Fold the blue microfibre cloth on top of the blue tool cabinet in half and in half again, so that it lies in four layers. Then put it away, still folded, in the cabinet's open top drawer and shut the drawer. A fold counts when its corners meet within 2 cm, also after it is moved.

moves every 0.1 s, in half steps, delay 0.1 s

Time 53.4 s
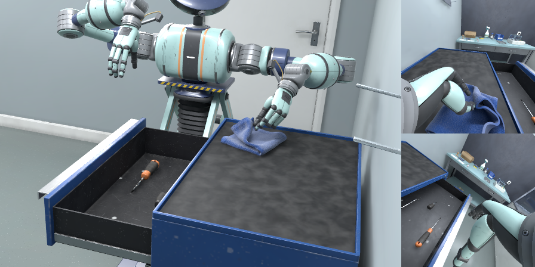C522 R449610650499600499471499404096t515488623i521606624m504606625r487607622e390588719 L549640616444583497494499600008t515470624i516437625m506457574r490460566e635611701

L427500499501500462500e429422408
L437494503500500464500t500502500i499498500e423424417
L471460505501500470500t500505500i499494500e440434447
L508430512502500476500t500508500i499491500e464450475
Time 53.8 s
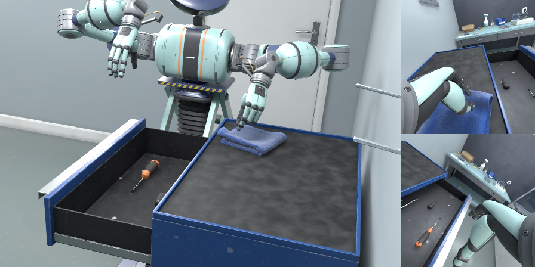C522 R448611650500600499471499404096t515488623i521606624m504606625r487607622e390588719 L538638616467594498494500600011t515472624i515436625m506457574r490460566e624597688

L543440534502498476500t500510500i500489500e488468500
L561472558501496472500t500511500i500489500
L570502572501494470500t500512500i500489500
L568514573503494470500
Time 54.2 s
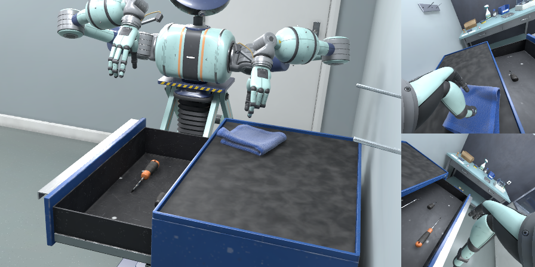C522 R449610650499600499471499404096t515488623i521606624m504606625r487607622e390588719 L547630624483599498492500600027t515482624i515424625m506457574r490460566e625594691

L556518563504496476500
L542514548503498482500
L525508529502498490500
hold
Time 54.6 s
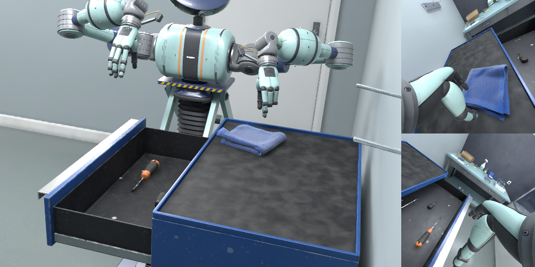C522 R449610650499600499471499404096t515488623i521606624m504606625r487607622e390588719 L559634635499600500489500599037t515489624i515418625m506457574r490460566e632600697

hold
hold
L495502503500492500500t500495500i500504500
L491506504500482500500t500491500i500507500
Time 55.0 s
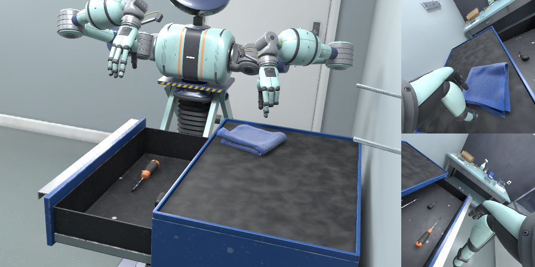C522 R449610650499600499471499404096t515488623i521606624m504606625r487607622e390588719 L559634636499600500487500599036t515488624i515419625m506457574r490460566e631599697

L485508503498472500500t500489500i500510500
L483510503498466498500t500499500i500501500e453452457
L481510503498462498500t501496499i501506499m500500499r500500499
L481508503500462500500t500501500i500502500m500500501
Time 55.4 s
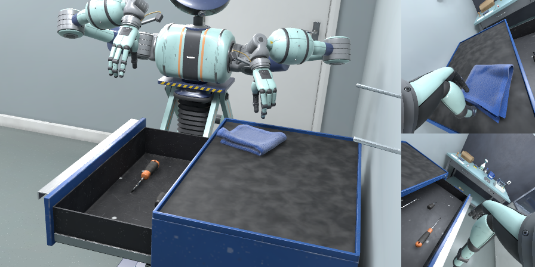C522 R448610650499600499471499404096t515488623i521606624m504606625r487607622e390588719 L556636636500600500468500595025t515481624i515425626m506457574r490460566e627594693

L481510503500464500500t500497500i500505500
L481510503498464500500t500497501m500500501
L483512503498462500500t500496500
L486512501500462500500i500504499m500500499
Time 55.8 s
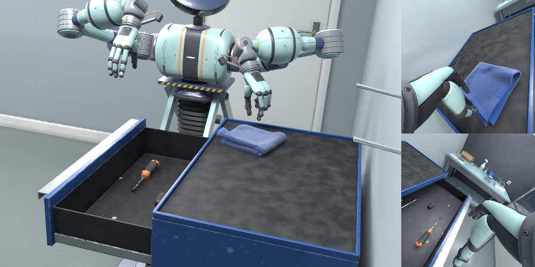C522 R449610650499600499471499404096t515488623i521606624m504606625r487607622e390588719 L552639635501600499443501582020t515478624i515430625m506457575r490460566e618587685

L487510502500464500500t501491498i501510498m500500497r500500498e444478463
L489512504500468500500t500501500i500501500m500499500r500500501
L489520504498478500500t500496500i500503500m500499500r500500499
L489532502t499503501i499495501m500500502r500500501
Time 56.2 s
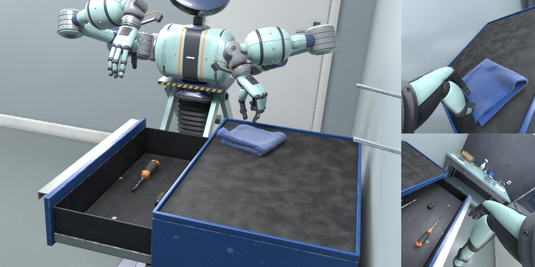C522 R448610650499600499471499404096t515488623i521606624m504606625r487607622e390588719 L549642635501600500424501566013t516474624i516435625m507456573r490460565e609582680

L493538503500498500500
L500538502r500500501
L502524502
Lt500501500
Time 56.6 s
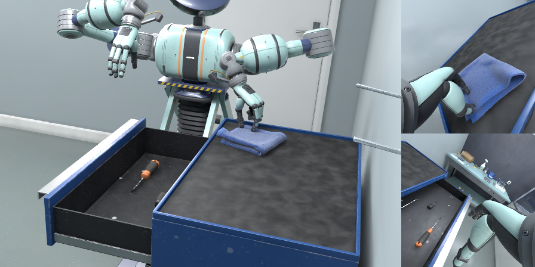C522 R448610650500600499471499404096t515488623i521606624m504606625r487607622e390588719 L548650635501600500423501564015t515475624i515432625m507457574r490460566e606585676

Li500498500
hold
Lt500499500i500500501
L504500501i500499500
L506500499t500495499i500504499m500500499r500500499
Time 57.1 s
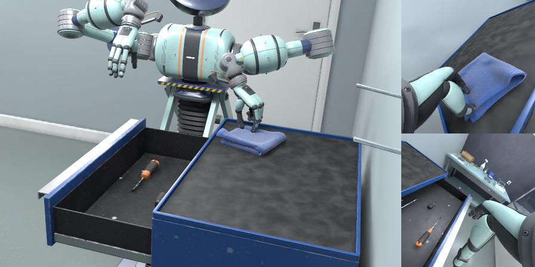C522 R448610650500600499471499404096t515488623i521606624m504606625r487607622e390588719 L548650635501600499423501564015t515474624i515432625m507457574r490460566e606585676

L507500497t501489498i501510498m500500497r500500497
L507502497t501487497i501511497
L507500497i501509498m500500497r500500497
L506500499t501492498i501507498m500500497r500500497
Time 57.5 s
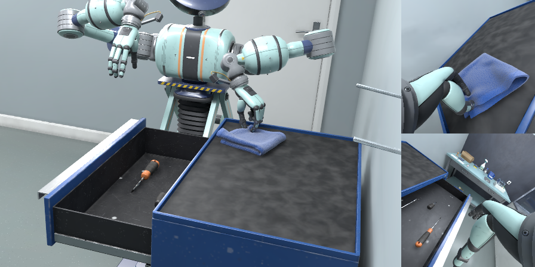C522 R448610650500600499471499404096t515488623i521606624m504606625r487607622e390588719 L549650634501600499423501564003t516466623i516439623m507457572r490460563e607586676

L508500499m500500497
L509502497i501506499m500500497r500500497
Lt500493499i501506499m500500497r500499497
L504500499t500493498m500500497
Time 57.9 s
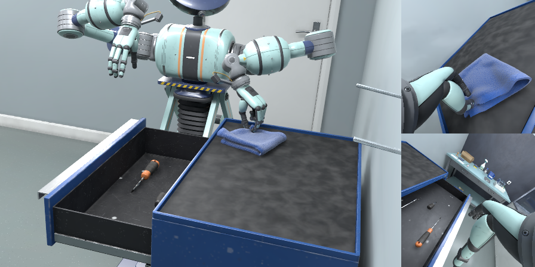C522 R448610650500600499471499404096t515488623i521606624m504606625r487607622e390588719 L550650633501600499423501564000t516465623i516442624m507457568r490459559e608586677

L504500501t500492498i501507498m500500497r500499497
Lt500491498m500500497r500499498
Lm500499498
Li501508498m500499498r500499499
Lt500491497
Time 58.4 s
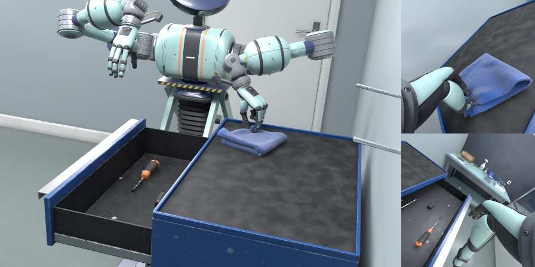C522 R448610650500600499471499404096t515488623i521606624m504606625r487607622e390588719 L550650633501600499423501564000t516463623i516442624m507456564r490458556e608586677

L502498502i501509497m500499499
L506482501t500490497
L513464498
L523454494
L534454490
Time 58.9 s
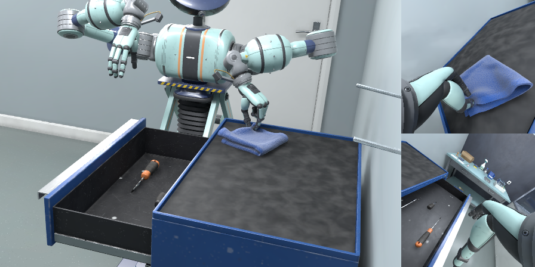C522 R448610650500600499471499404096t515488623i521606624m504606625r487607622e390588719 L552646633501600499423501564000t516463623i516442624m507455562r490457556e609586678

L545462486i501509497
L552472483
L552478481
L546482484e509504508
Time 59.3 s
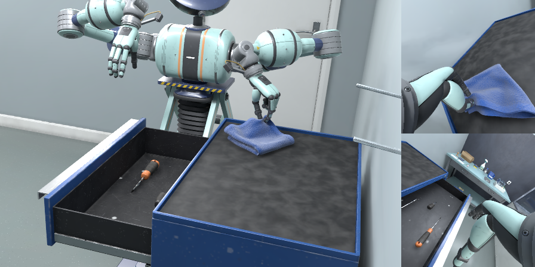C522 R448610650500600499471499404096t515488623i521606624m504606625r487607622e390588719 L560639629501600499423501564000t516463623i516442624m507455562r490457556e616587683

L530488491
hold
hold
hold
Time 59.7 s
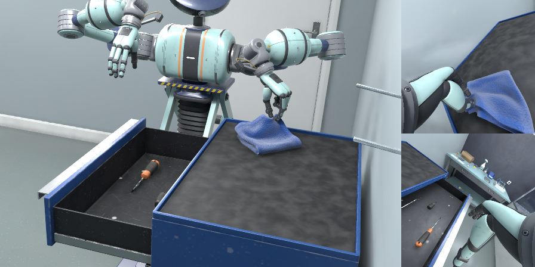C522 R449610650499600499471499404096t515488623i521606624m504606625r487607622e390588719 L567636626501600499423501564000t516463623i516442624m507455562r490457556e619588686

hold
L497500506
L481506513500498500500
L466514522
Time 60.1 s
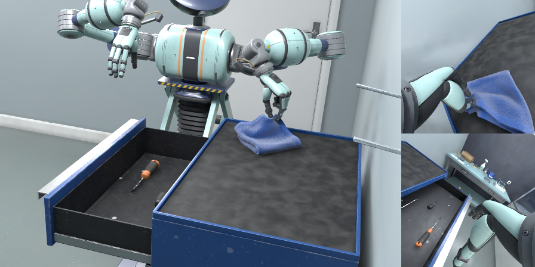C522 R449610650499600499471499404096t515488623i521606624m504606625r487607622e390588719 L566637627501600499423501564000t516463623i516442624m507455562r490457556e619588686

L454520528
L450524530
L454526528
L463530526e457490468
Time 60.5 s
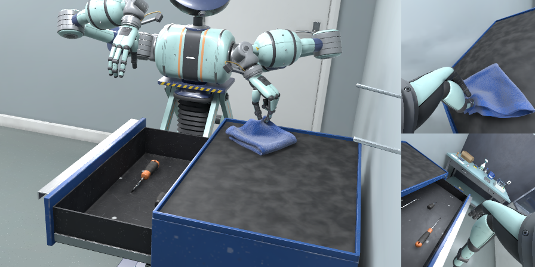C522 R448610650499600499471499404096t515488623i521606624m504606625r487607622e390588719 L556641632502600499422502563000t516463623i516442624m507455562r490457556e612586680

L470530521
L475528516
L486518512t500496498i501505498m500500502r500501502
Lt500505500i500496500m500503505r500502506
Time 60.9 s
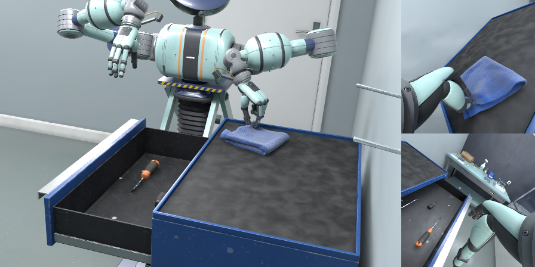C522 R448610650499600499471499404096t515488623i521606624m504606625r487607622e390588719 L550647635502600499422502563000t516462623i516442624m507455562r490457556e608585678

Lt499511501i499490501m499502511r500503507
Lt499512501i499490501r500501506
Lr500500505
Lt500504500
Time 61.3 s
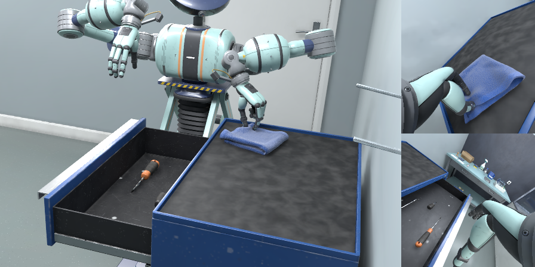C522 R449610650499600499471499404096t515488623i521606624m504606625r487607622e390588719 L550648636501600499422501563010t515471624i515434625m506457572r490460563e608585677

Lm500499501r500500502
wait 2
Lt500497500i500502500
Lt501492499i501507499m500500498r500500498
L500496502t501488498i501511498m500500497r500500497
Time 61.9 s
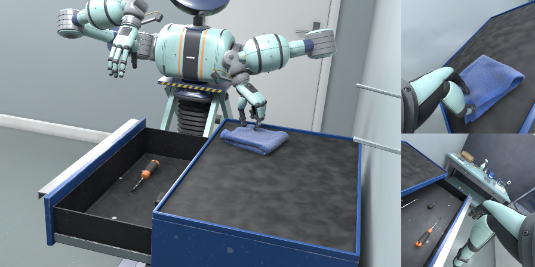C522 R448610650500600499471499404096t515488623i521606624m504606625r487607622e390588719 L550648636501600500422501563015t515474624i515432625m506456574r490460566e608585677

L500482502t501488497i501511497m500500497
L497466504i501508498m500500497r500500497
L497458504t500498500i500502500m500500497r500500497
L497460504t499503501i499498501m500500497
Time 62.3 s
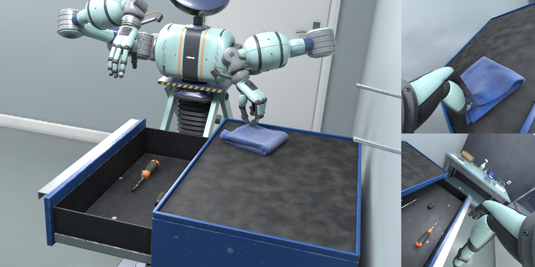C522 R448610650499600499471499404096t515488623i521606624m504606625r487607622e390588719 L550645635501600499422501563000t516462621i516443623m506456571r490460563e608584678

L499476504i499497501m500500497r500500497
Lt499503501r500499498
L500498502t500502501i500497501r500499500
Lt500508502i499493502m500500503r500501506
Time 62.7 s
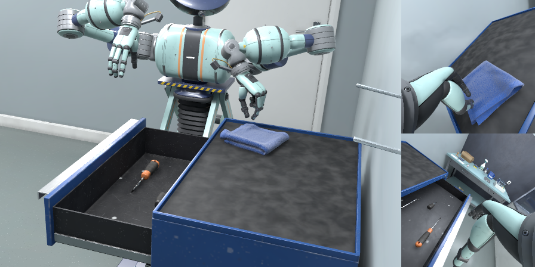C522 R448610650500600499471499404096t515488623i521606624m504606625r487607622e390588719 L549640636501600499422501563001t515465623i516441624m506456567r490459559e608582679

Lm500500504r500501506
Lt500504501i499497501r500501505
L501500504500508500500t500505500i500496500m500500502
L501500504500518500500i500496500m500500502
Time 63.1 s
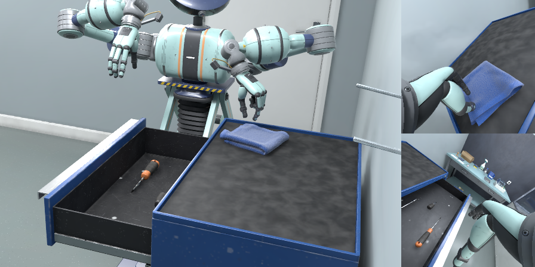C522 R448610650500600499471499404096t515488623i521606624m504606625r487607622e390588719 L549639635501600499422501563011t515472624i515434626m506456570r490460565e607582678

L501498506500526500500m500500502
L499498508500532502500m500500502e513508506
L499498508500536502500m500500502e515508509
L499498508500536500500
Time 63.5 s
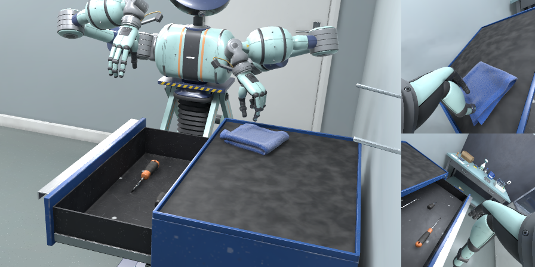C522 R448610650500600499471499404096t515488623i521606624m504606625r487607622e390588719 L549640636501600499437501578017t515475624i515431626m506456573r490460566e613584682

L501500508502536500500
L501500508502536500500
L499500506500536500500
L499498508500536500500
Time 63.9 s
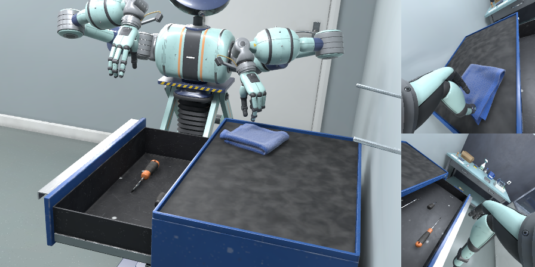C522 R448610650500600499471499404096t515488623i521606624m504606625r487607622e390588719 L548640637501600500458501591017t515475624i515430626m507457574r490460566e618588685

L499498508500536500500
L501500508500536502500
L501502506502536502500
L501500506502536500500
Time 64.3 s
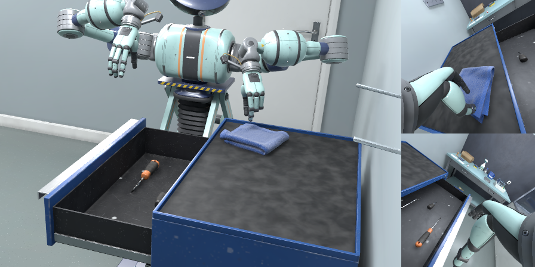C522 R448610650500600499471499404096t515488623i521606624m504606625r487607622e390588719 L548640638501600499483501599017t515475624i515430626m507457574r490460566e624593689

L499500506500536500500
L499500508500536500500
L499500508502536500500
L499500506502536500500e509506508
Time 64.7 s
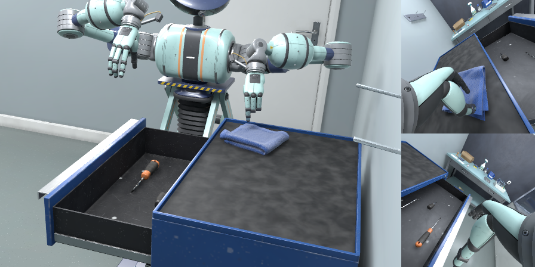C522 R448610650500600499471499404096t515488623i521606624m504606625r487607622e390588719 L548640639500600499510501599017t515475624i515430626m507457574r490460566e629599694

L499502506500536502500
L501502508500536500500
L501502508502536500500
L499502508502536500500
